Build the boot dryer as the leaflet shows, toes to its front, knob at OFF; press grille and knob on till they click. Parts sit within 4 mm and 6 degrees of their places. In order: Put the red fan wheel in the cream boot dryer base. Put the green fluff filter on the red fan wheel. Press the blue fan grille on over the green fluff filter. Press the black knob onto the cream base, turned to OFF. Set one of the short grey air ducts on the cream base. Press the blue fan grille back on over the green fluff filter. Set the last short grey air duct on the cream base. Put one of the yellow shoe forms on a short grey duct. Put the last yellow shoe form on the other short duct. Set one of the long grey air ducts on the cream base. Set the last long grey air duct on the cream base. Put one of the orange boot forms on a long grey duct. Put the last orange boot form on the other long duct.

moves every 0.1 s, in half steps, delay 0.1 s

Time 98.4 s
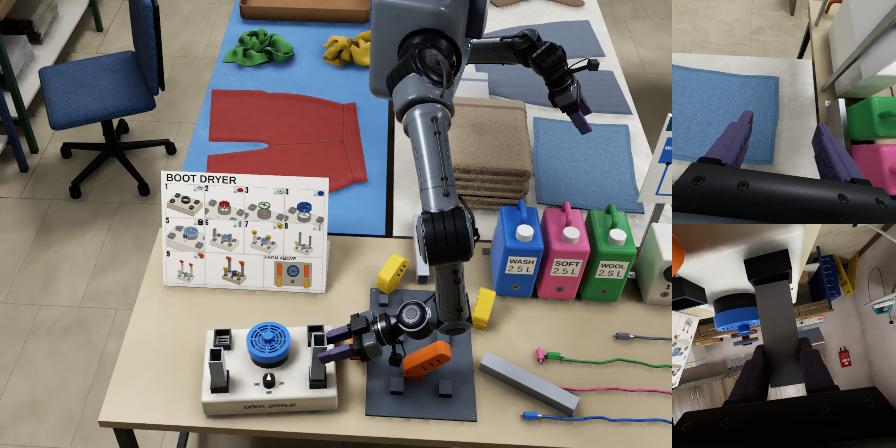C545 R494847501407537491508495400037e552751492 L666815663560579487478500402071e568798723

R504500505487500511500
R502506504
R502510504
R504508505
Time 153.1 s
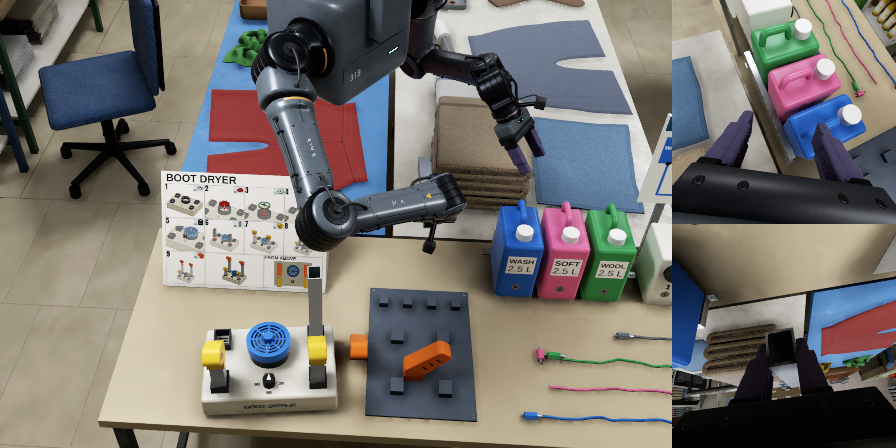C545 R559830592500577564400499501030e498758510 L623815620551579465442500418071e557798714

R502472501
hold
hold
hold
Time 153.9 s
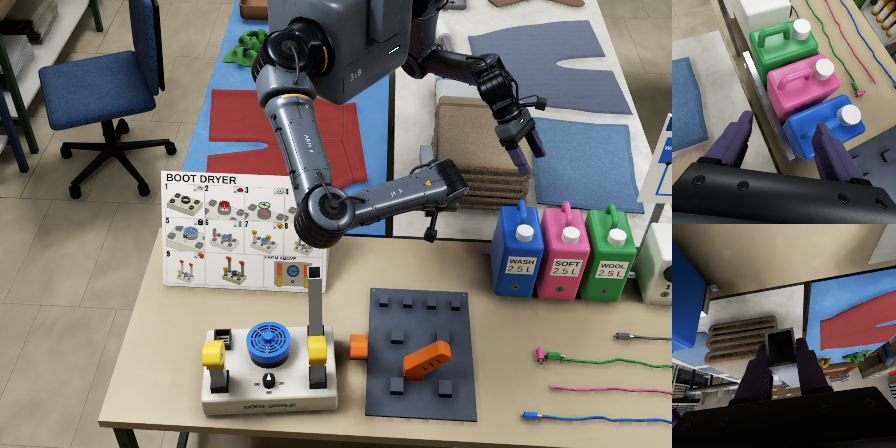C545 R559825593501577564400499502030e498757510 L624815619550579464441500419071e558798714

B504528456
B505535446
B506541437
B507544431
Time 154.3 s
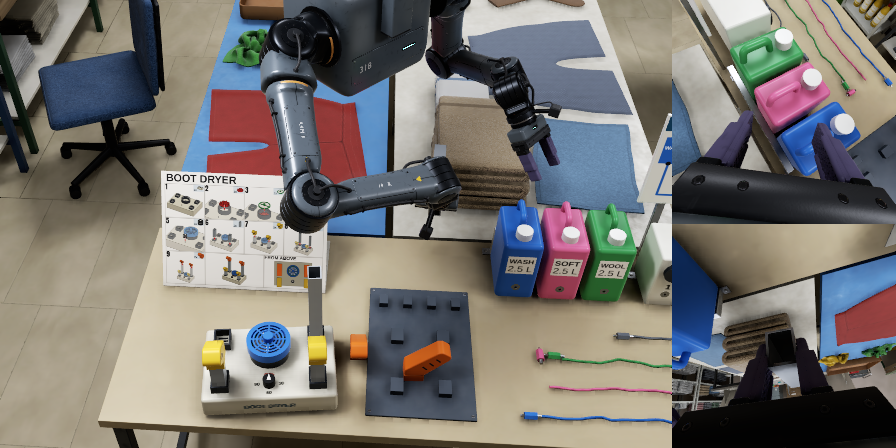C545 R562825594510577563401499517029e490757519 L631815611544579457430501429071e577798715

B508546427
B509547426
B509546428
B508543432
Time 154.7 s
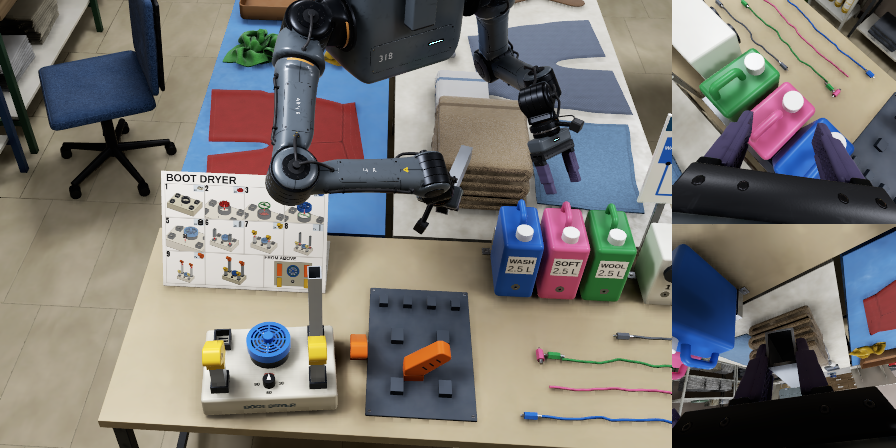C545 R568825596524577559408499538029e481757539 L639815597534579448416501446071e609798710

B506539438
B505534446
B504528457
B503520468
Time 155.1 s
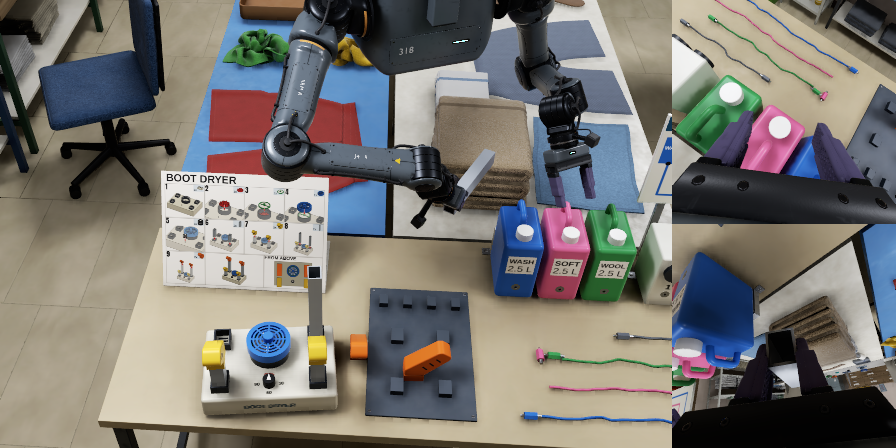C545 R573825596534577554416499555029e477757556 L643815584524579443407501462071e635798700

B502512481
hold
hold
hold
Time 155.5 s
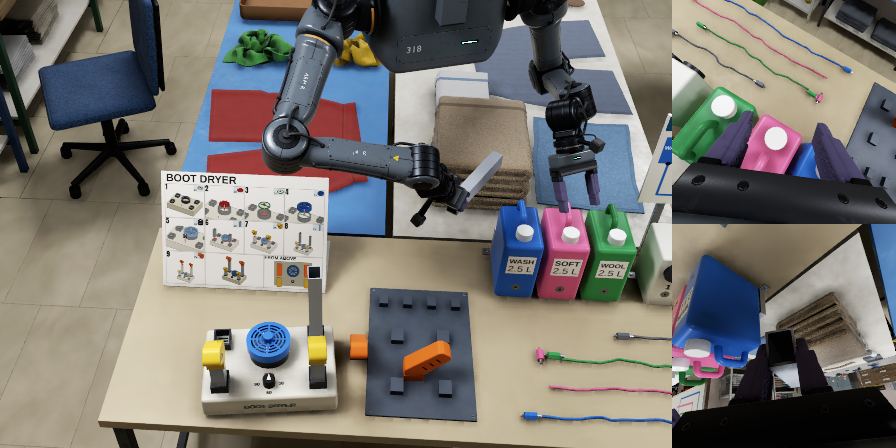C545 R574825595537577552419499558029e476757562 L643815581521579442406500467071e643798695

hold
hold
R467498485492496505500
R434496469484492511500
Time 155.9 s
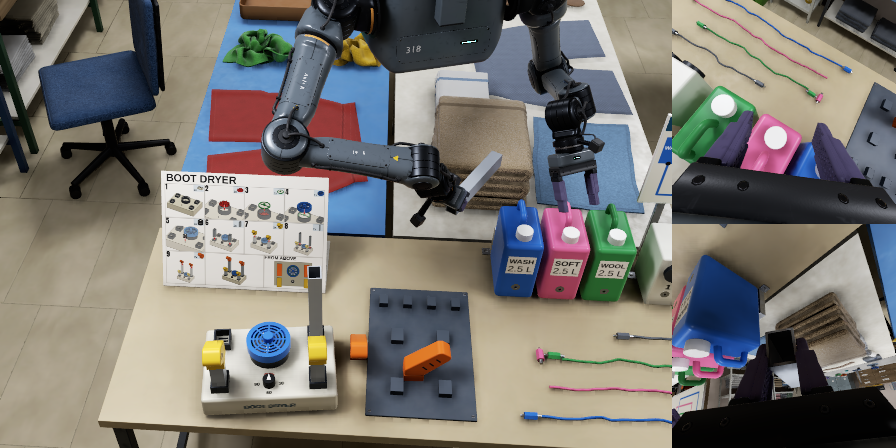C545 R573825595536577552419499558030e476757562 L643815581521579442406500467071e643798695

R411494458479488515500
R403494455476486516500
R401492451475486515500e453440500
R397492449473486517500e455428501 Le500500500
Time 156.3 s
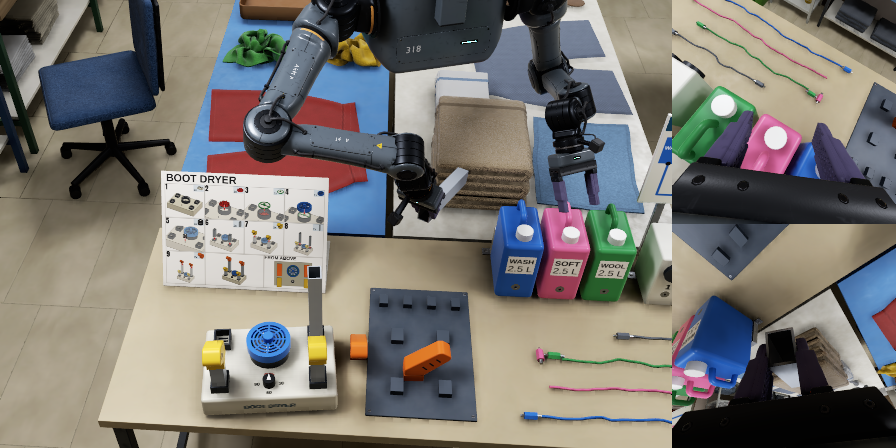C545 R554824586523589540414500551030e468748562 L643815581521579442406500467071e643798696

R397492449472486516500e455426505
R401492451473486514500e450444516
R399490450473486514500e451450522
R399490450471486513500e447450529
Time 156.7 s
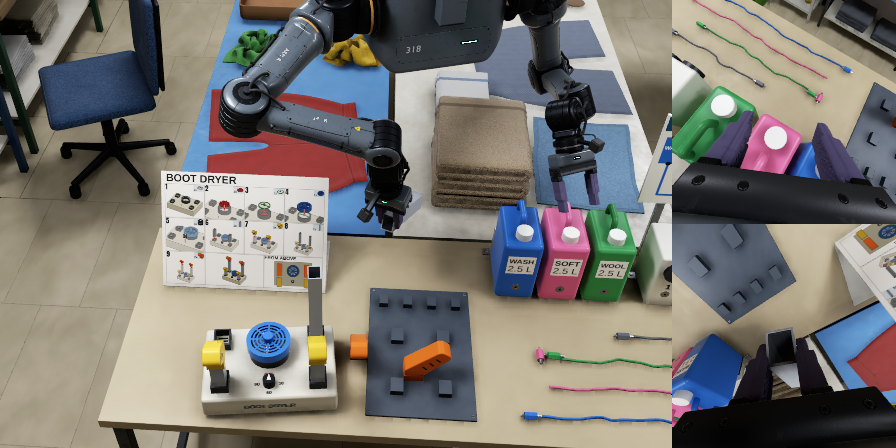C545 R531822574509597522409500541030e457734564 L643815581521579442406500467071e643798696

R400490449472486511500e440466541
R402490450472486511500e438478549
R402490450470488510500 Le501500498
R402488450470488510500
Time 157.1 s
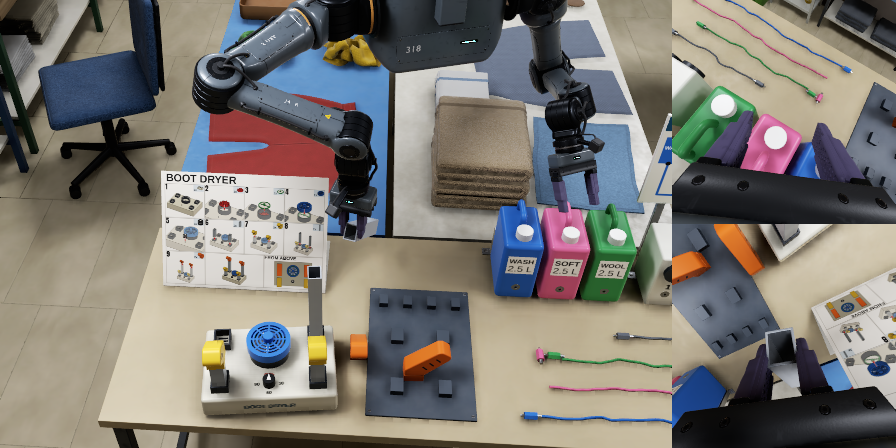C545 R509820563500600500405500531030e444726572 L643815581521579442406501467071e644797696

R399488450471486508500
R402488450470486507500
R405488449470486507500
R405486449468486506500
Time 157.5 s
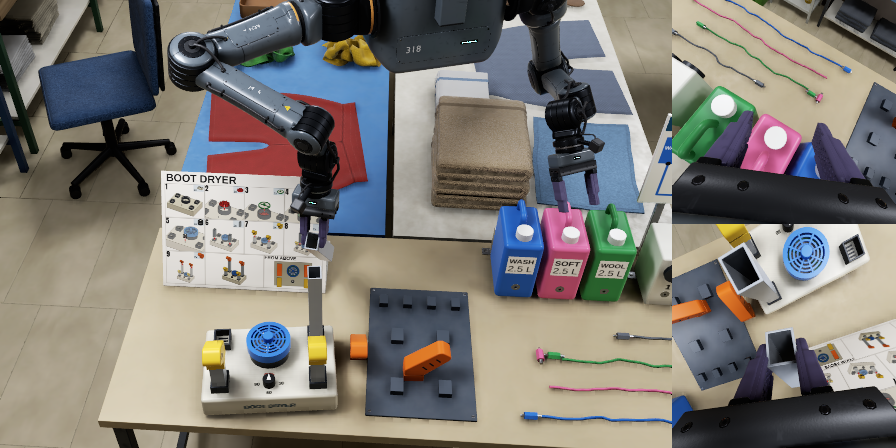C545 R485817550495596474402500519030e426724595 L643815581521579442406500467071e643798695

R403486448469486505500
R403486448470488503500
R405486449468488502500
R405484449468486502500
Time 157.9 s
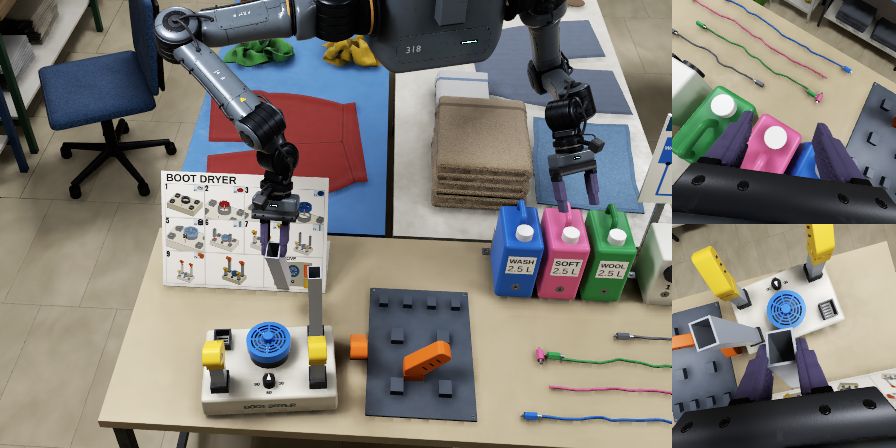C545 R466814540495589455401500511030e418724614 L643815581521579442406500467071e643798695

R403484448467486501500e489496592
R404484446467486501500e497502571
R406486450467486501500e499502551
R413488454469486500500e501500529
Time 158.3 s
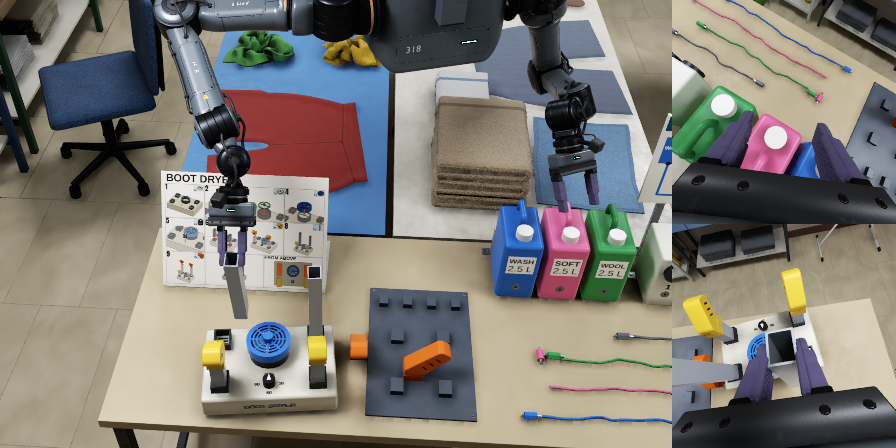C545 R445811528500576435400500500029e415723633 L643815581521579442406500467071e643798695

R436500466477490500500e500502507
R462512477484494500500
R484510488
R498502496498498499500
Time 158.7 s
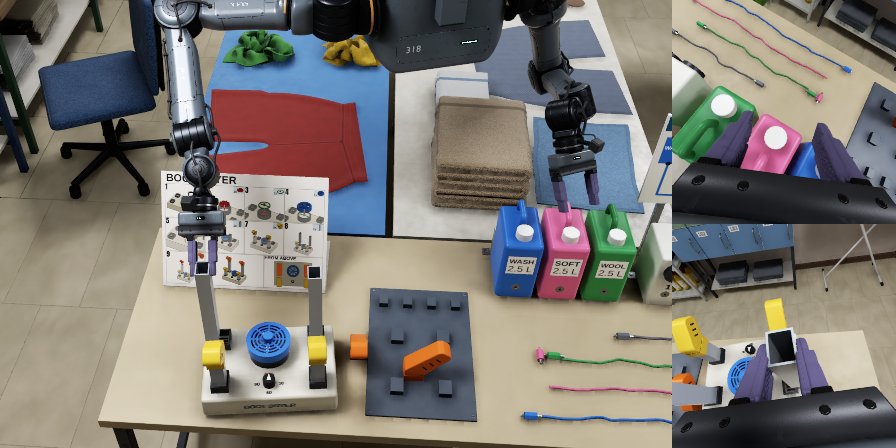C545 R433812522505565424400500494029e415723636 L643815581521579442406500467071e643798695

hold
R500500500
R503500499
R515502495504500505500
R530506493510500511500
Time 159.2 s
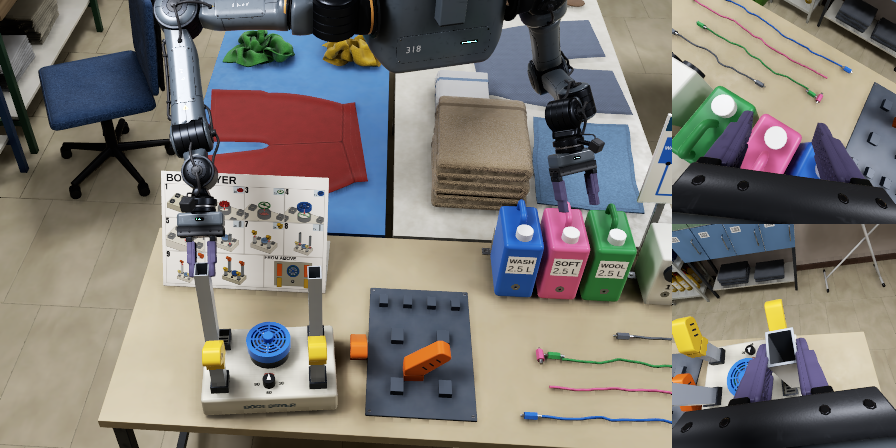C545 R433812522505565424400500493029e415723635 L643815581521579442406500467071e643798695

R540508489512502514500
R541508490512502514500
R534506490512500512500
R526506492509500508500
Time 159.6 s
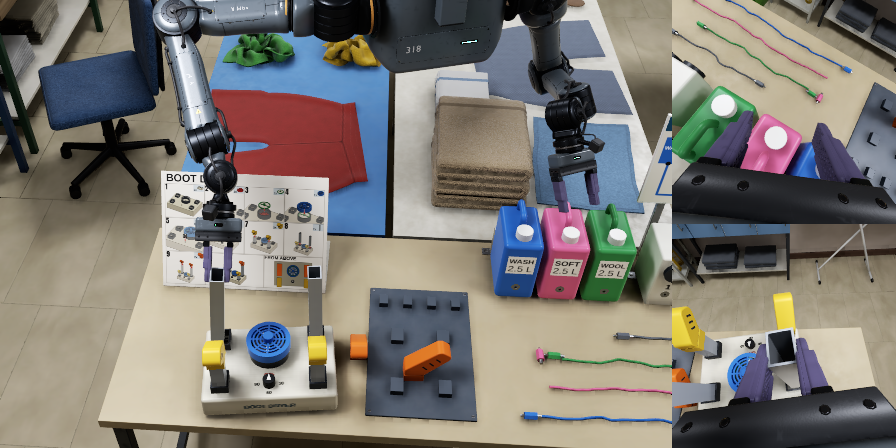C545 R442814520497572430401490493029e416724628 L643815581521579442406500467071e643798695

R512508496
R505512499502500501500
R509510494
R516504486
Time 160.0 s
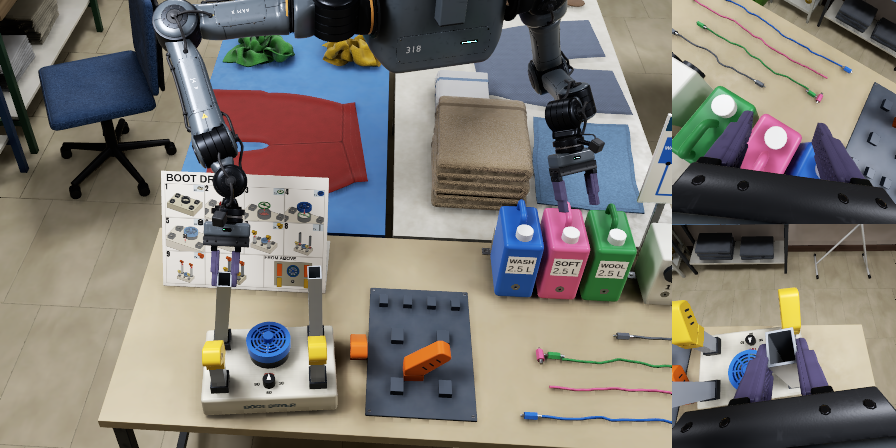C545 R444816519495574433401487493029e416724623 L643815581521579442406500467071e643798695

R506500494497500498500
R494500506492500490500
R481502516486500484500
R477504523484500481500
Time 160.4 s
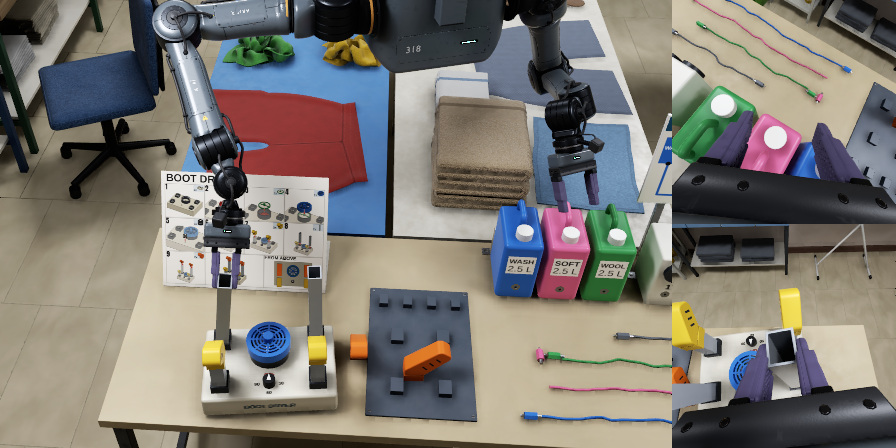C545 R444817519496572431401489494030e416724622 L643815581521579442406500467071e643798695

R473504526484498481500e497498547
R475504525486498484500e498502538
R485504517
hold
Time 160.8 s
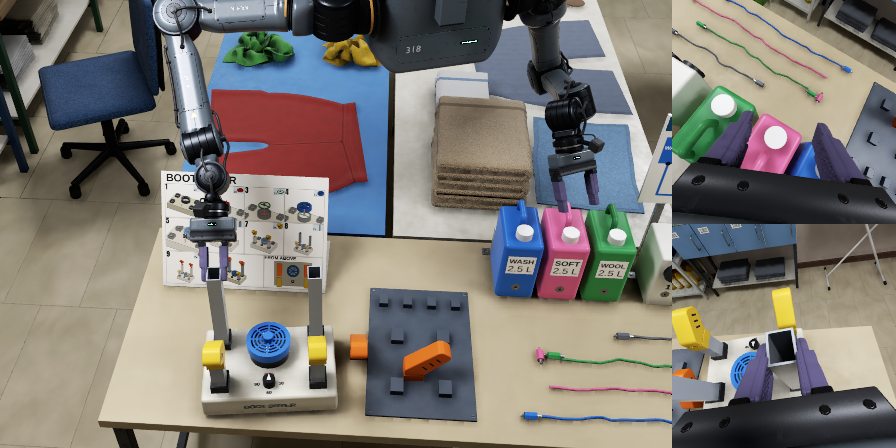C545 R438818524505564424400500493030e415723632 L643815581521579442406500467071e643798695

R500500500501502498500
R500500500
hold
R500502500
R499508502
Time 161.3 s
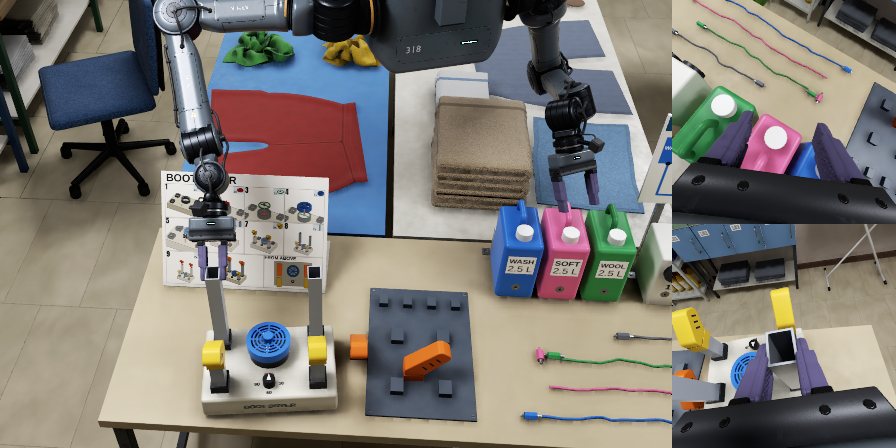C545 R438818524505564424400501494030e415723632 L643815581521579442406500467071e643798695

R499514502
R499516502
R499514502
R499510502
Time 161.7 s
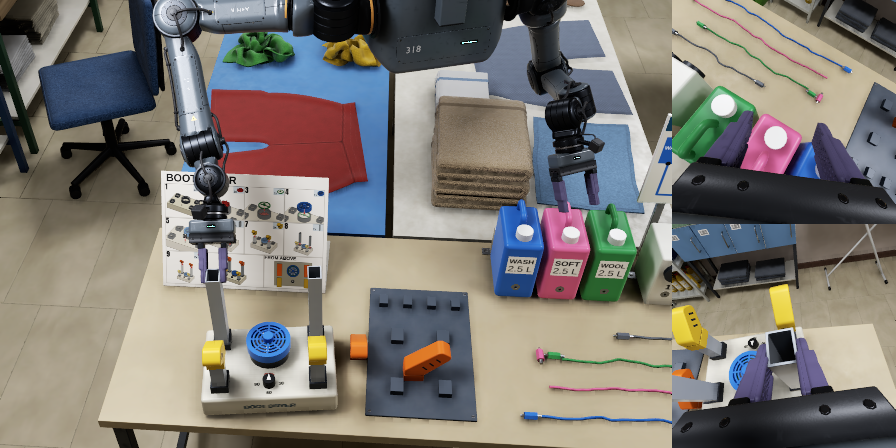C545 R438820525505564423400501494030e415724630 L643815581521579442406500467071e643798695

hold
hold
R501502503502500501516
R499500502502500501522
R499500502
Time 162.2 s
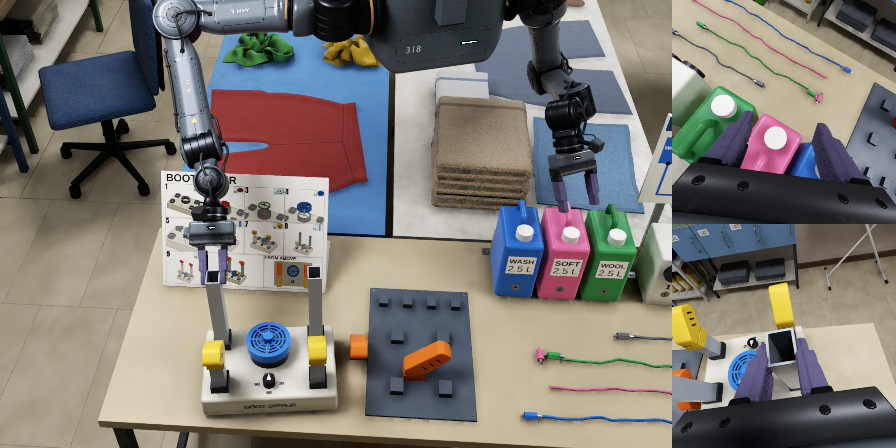C545 R438821525505564423400501494030e415724630 L643815581521579442406500467071e643798695

hold
hold
hold
hold
